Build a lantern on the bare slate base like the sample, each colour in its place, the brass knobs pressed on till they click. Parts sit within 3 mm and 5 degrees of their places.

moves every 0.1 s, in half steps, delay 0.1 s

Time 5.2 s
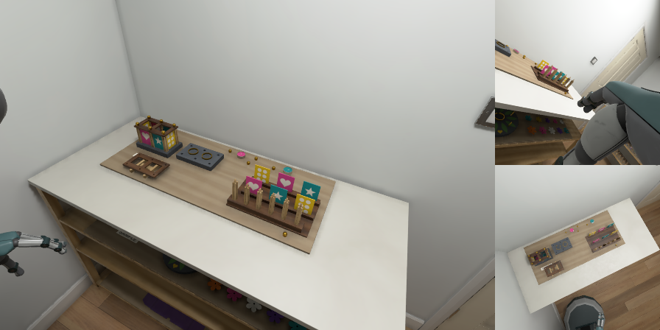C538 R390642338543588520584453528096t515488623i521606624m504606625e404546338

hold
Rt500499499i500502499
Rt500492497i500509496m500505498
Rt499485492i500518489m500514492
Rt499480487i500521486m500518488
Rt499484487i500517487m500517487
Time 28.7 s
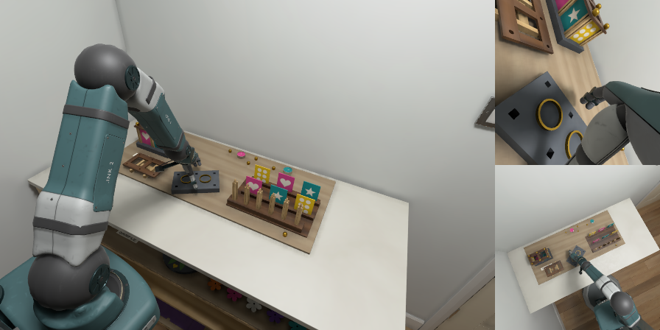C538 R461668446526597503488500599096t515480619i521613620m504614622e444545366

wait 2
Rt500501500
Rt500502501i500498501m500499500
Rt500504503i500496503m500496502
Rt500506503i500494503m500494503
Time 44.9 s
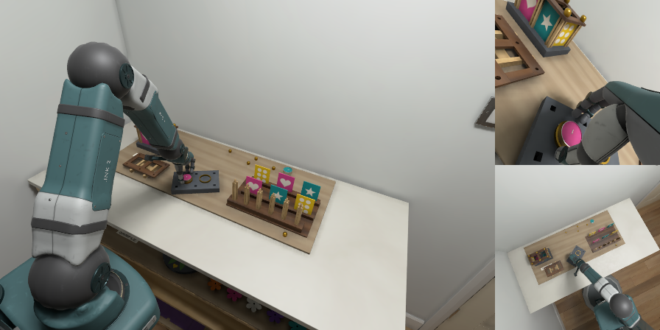C538 R451666445498600500519500598051t515514624i521580625m504580625e442542364

R556446513500510500500
R583458520500516500500
R604470524500518500500
R613480525500520500500
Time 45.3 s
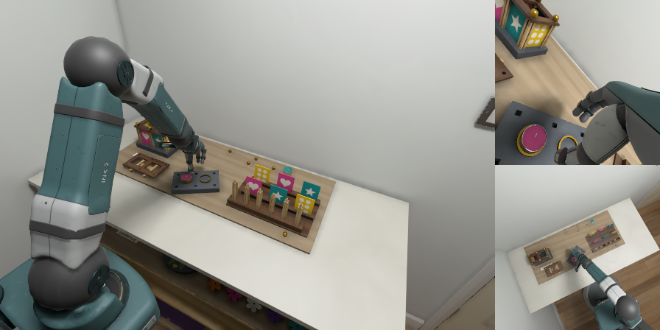C538 R464657448498600500527500596055t515512624i521582625m504582625e444541361

R617486526501518498500
R618488525501518498500
R618488525501518498500
R617488524500516500500
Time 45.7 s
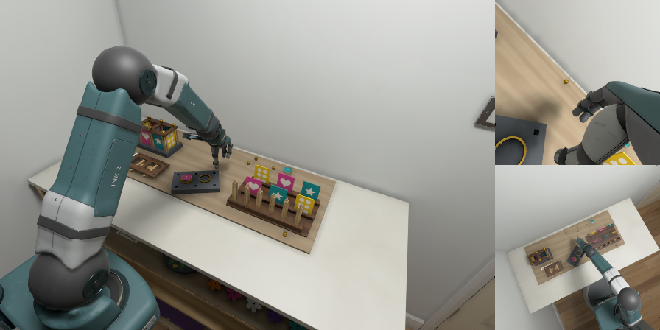C538 R487654454499600500540500592055t515512624i521582625m504582625e453544363

R617488524498516499500
R617486524501514498500
R618486525501514498500
R615490525501512498500
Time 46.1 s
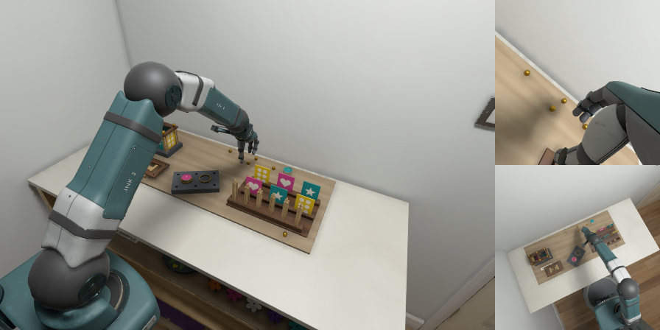C538 R514651460499600500551500586055t515512624i521582625m504582625e465553368

R615496525501512498500
R617504524501512498500
R614514524501512498500
R605538522501510498500
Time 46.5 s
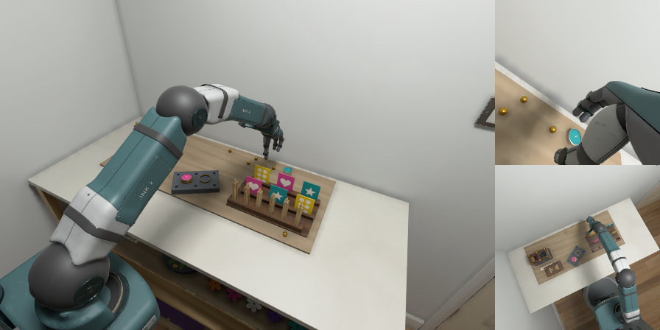C538 R538652466500600500559500581055t515512624i521582625m504582625e476568373

R589558520501508498500
R561566513
R531560506501502498500
R512538502
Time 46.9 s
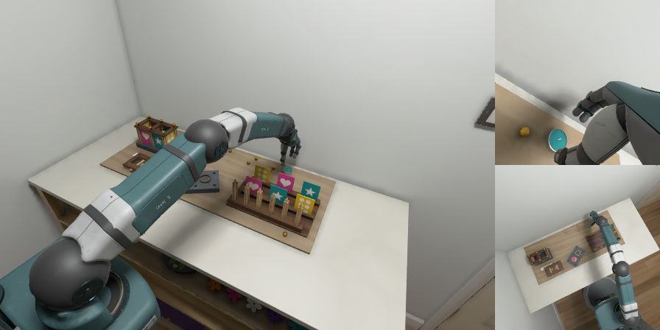C538 R550663469500600500562501579055t515512624i521582625m504582625e483584377

hold
hold
hold
R499518502
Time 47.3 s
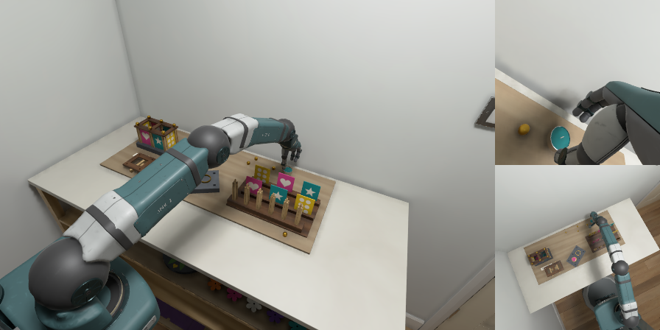C538 R551666469500600500562500579055t515512624i521582625m504582625e484588377

R499536502
R500544500
R500534500
R498520499
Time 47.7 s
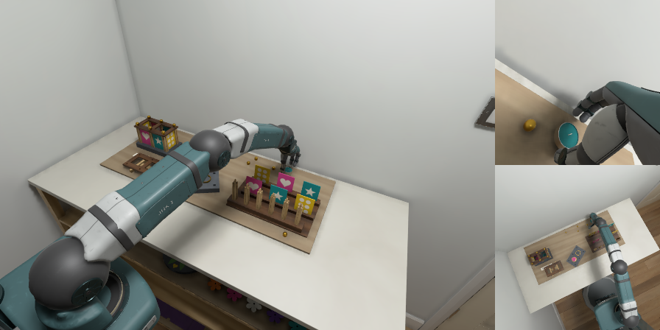C538 R551673469500600500562500579055t515512624i521582625m504582625e484591378

R500508500
hold
Rt500506500i500495500m500495500
hold
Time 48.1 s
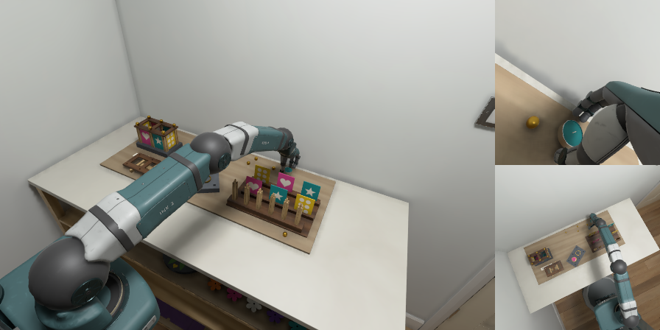C538 R551675469500600500562500579053t515513624i521581625m504581625e485593378

Ri500495500m500495500
Rt500504500i500495500m500495500
Rt500504500i500495500m500495500
Ri500495500m500495500
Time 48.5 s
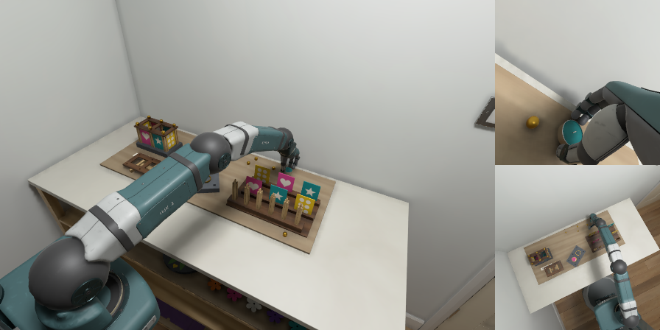C538 R551674469500600500562500579042t515518624i521575625m504575625e485593378

Rt500504500i500495500m500495500
Rt500504500i500495500m500495500
Rt500504500i500495500m500495500
Rt500501500i500499500m499500500
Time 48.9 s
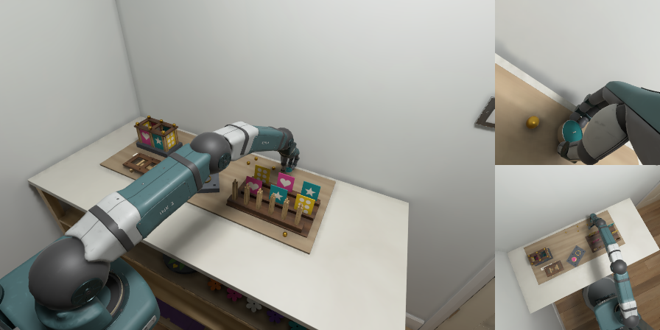C538 R551674469500600500562500579033t516521625i521569626m504569625e485593378

Rt500505499i500498499m500500499
Rt500507498i500497499
Rt500508499i500495499m500497500
Rm500497500
Rt500506499
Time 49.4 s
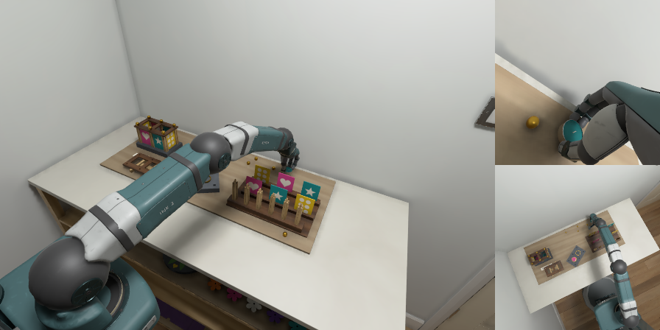C538 R551674469500600500562500579032t515522624i521569625m504569625e485593378

hold
hold
R498482499
R496460499
R487436497
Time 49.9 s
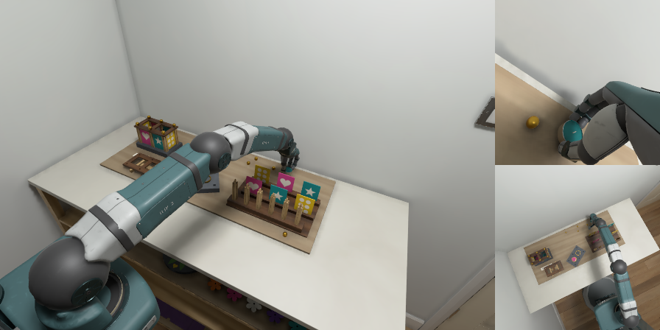C538 R551674469500600500562500579032t515522624i521569625m504569625e484592378

R477422494499498502500
R454420487499496502500
R431428481500494500500
R411446478500492500500
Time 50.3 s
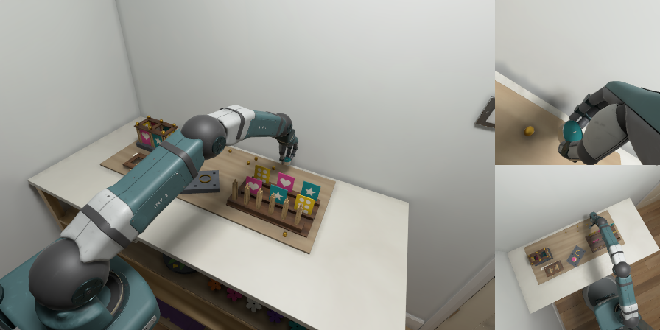C538 R546659467500600500561500579032t515522624i521569625m504569625e481578376

R402464476499490502500
R397482475499488502500
R393492474499488502500
R393500474499488502500
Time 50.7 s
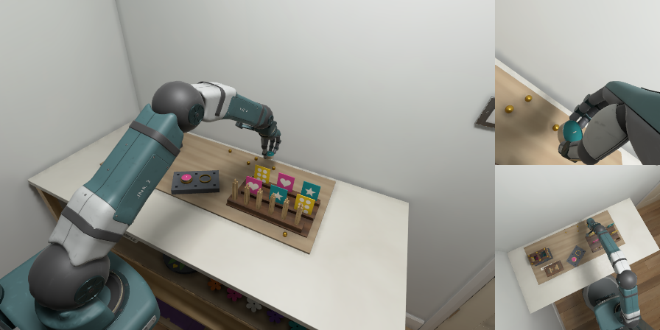C538 R527651462500600500555500583032t515522624i521569625m504569625e470559370

R393506474499486502500
R393510474499486502500
R393512474499486502500
R393512474499484502500t501507499m500497499
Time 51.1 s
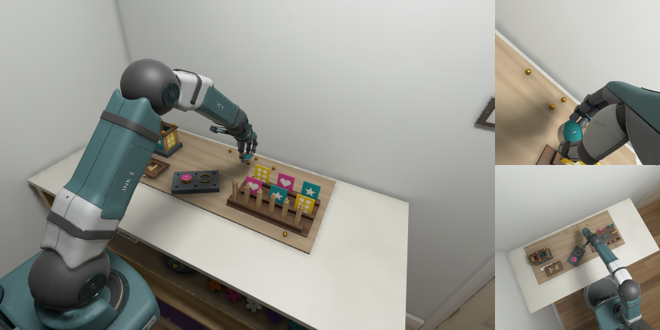C538 R505651456500600500547500588032t515522624i521569625m504569625e461549365

R392512475499484502500
R392516475499484502500
R397522475499484502500
R412536479499486502500
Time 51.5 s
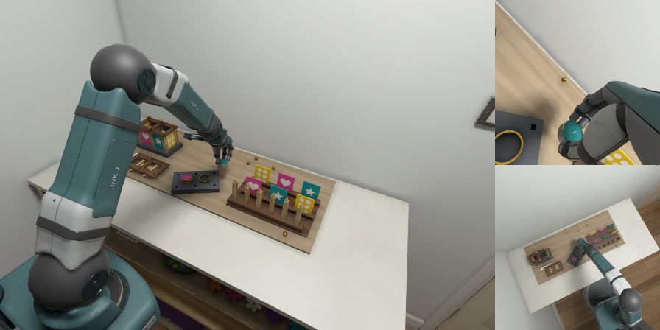C538 R480655450500600500535500594032t515522624i521569625m504569625e450542361

R430546485499488502500
R458548492
R482540496
R494522501
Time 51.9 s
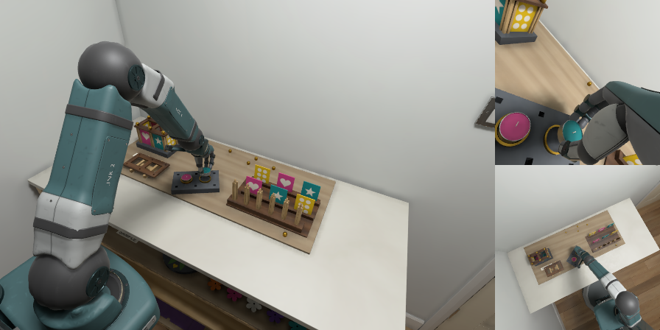C538 R469664447499600499529501596031t515522624i521569625m504569625e448544364

hold
hold
hold
R503502500499506504500
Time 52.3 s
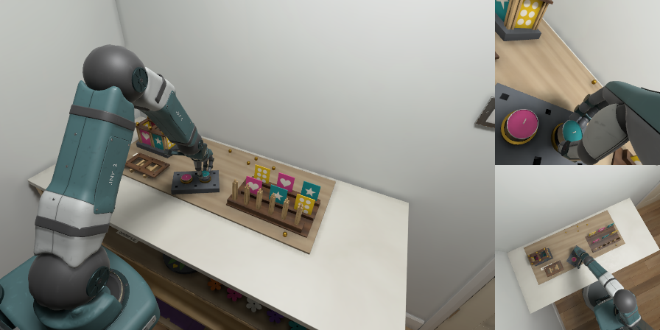C538 R468665447499600499529501596031t515522624i521569625m504569625e448544365

R504504501495512509500
R504506501493514512500
R504506501493514512500
R503508500494512508500
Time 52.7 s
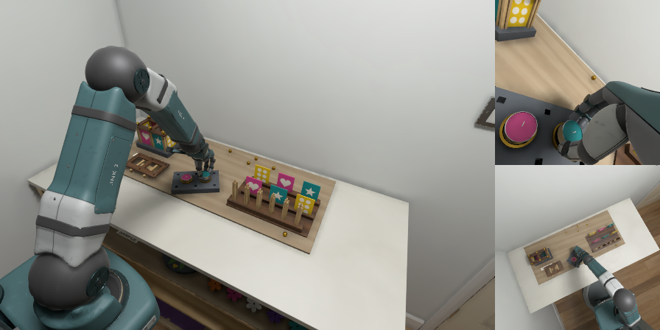C538 R469666447494600497535505593031t515522624i521569625m504569625e449545366

R503508500496506505500
R503506502
R503504502502498497500
R500504500506492492500
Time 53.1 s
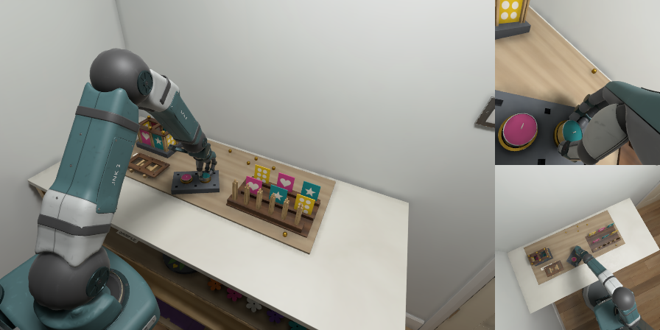C538 R469668447490599494540509591031t515522624i521569625m504569625e450547367

R497504498509488489500
R495504496509488489500
R495504496509490489500
R497504498505494494500
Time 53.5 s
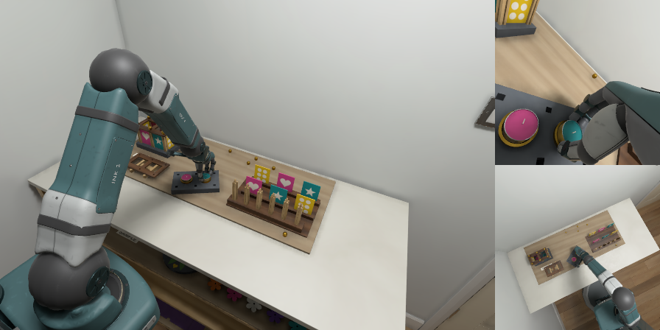C538 R469669447497600500533501594031t516522624i521569625m504569625e449546367

R498502499
R500502500500500500500
hold
Rt500505499i499497499
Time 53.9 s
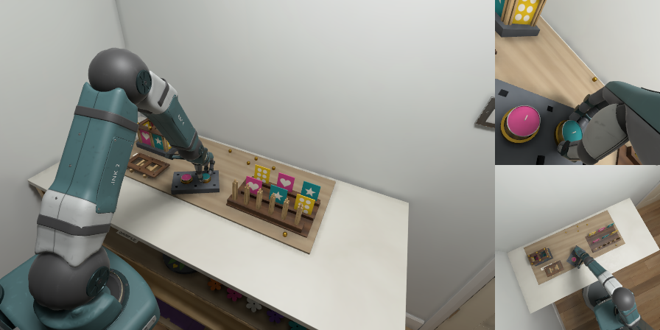C538 R469669447499600502531499595031t516522624i521569625m504568625e449546367

Rt500502500i500499500m500499500
Rt500499500i500501500m500501500
Rt500497500i500503500m500504500
Rt500495500i500505500m500506500
Rt500492500i500510500m500512501
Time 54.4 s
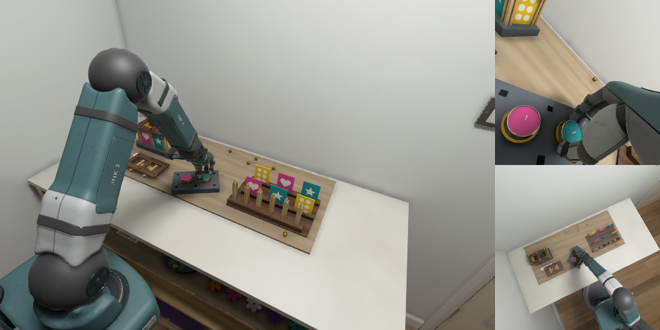C538 R469669447499600501531499595036t516519625i521571625m504570625e449546367

Rt500495500i500508500m500509501
Rt500498500m500504500
Ri500501500
hold
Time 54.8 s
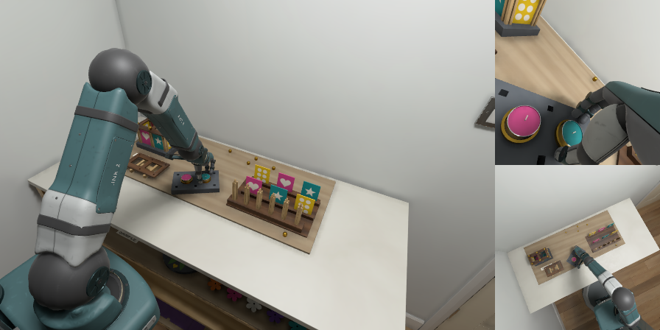C538 R469669447498600501531499595050t516514625i521579625m504579625e449546367

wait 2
R500486500
R500474500
R498478499
hold
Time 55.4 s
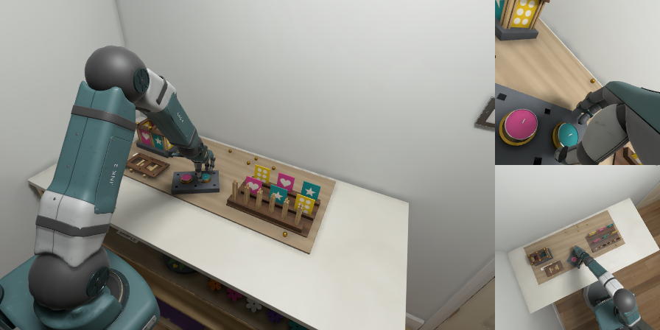C538 R469666447498600502531499595050t516514625i521579625m504579625e449545365

hold
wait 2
Rt499498500i499504501m500496498
Rt499490501i497513501m500482489
Rt500481500i496520500m501470471
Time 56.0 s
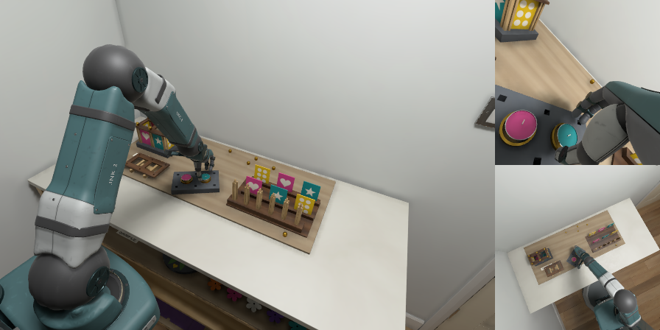C538 R468665447498600501531499595051t515513625i521582626m504576623e448544365

Rt500478498i495520497m502471459
Rt501484498i497512497m501486466
Rt500492498m501495481
Rt500497499m501499492
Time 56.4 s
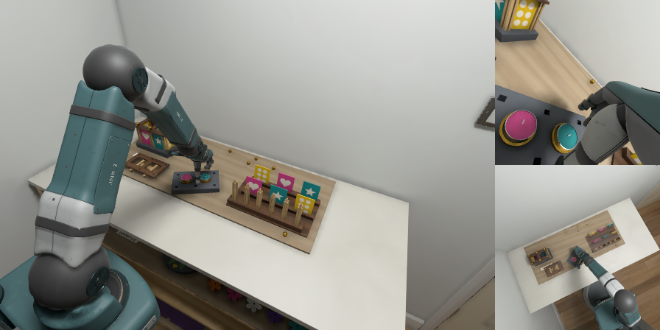C538 R468665447498600501531499595069t515489623i516602625m506544580e448544365

hold
Rm500500498
hold
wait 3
R507476495t500511502i500491501
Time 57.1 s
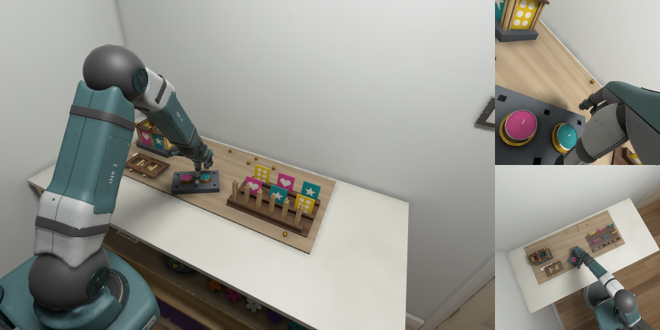C538 R468665447498600501531499595071t515488623i516603625m506544574e448544365

R516452490500500497500t500514502i500487501
R538440474499502494500t500514501
R561444459499502492500t500508500i500495498
R579458448496504489500i499493499
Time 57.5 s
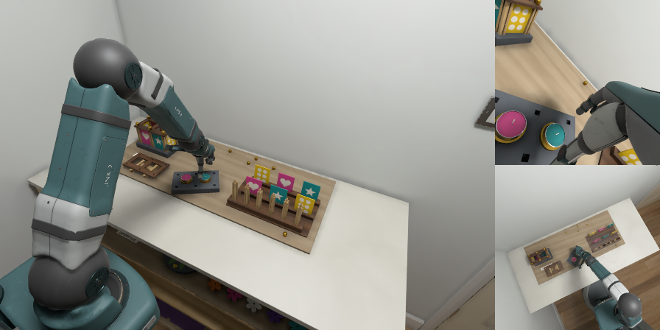C538 R474656443501600501532498595048t515503627i516590626m506544574e449538356

R586472443497504488500t500503498i500489499
R590484441497506488500t500509499i500488500
R592490438496506486500t500511500i500488500
R592492438494506488500t500512500i500488500
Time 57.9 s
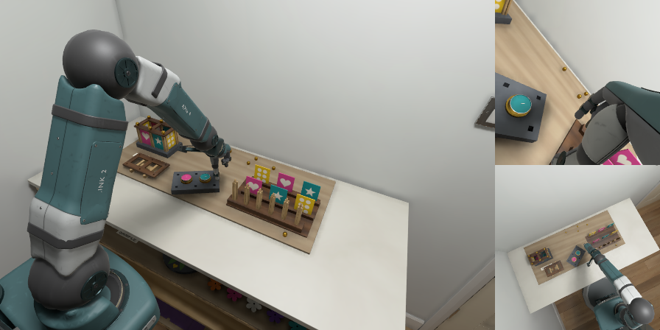C538 R491651432510600499535497594035t515510624i515577625m506544574e452535349

R592492438494506488500t500510500i500495500
R594492439494506488500t500509500i500496500
R594492439494506488500t500498500i500499500
R594492439493506487500t500501500i500493499m500500498
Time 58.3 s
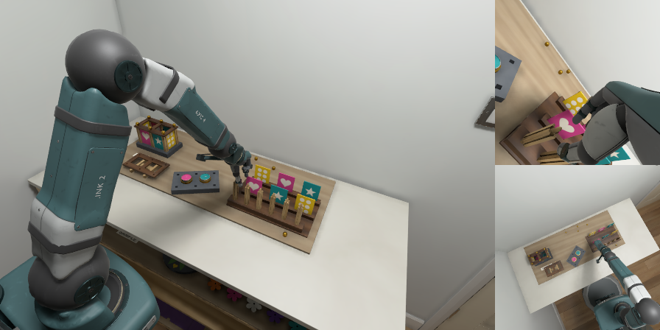C538 R510649420518598495539498592020t515522624i515569625m506544574e457534344

R592490438493506487500t500504500i500498500m501500500
R592490438492506488500t500505500m500500501
R588492440492506488500t500505500
R575494450492504491500t500503499i500497499m499500500
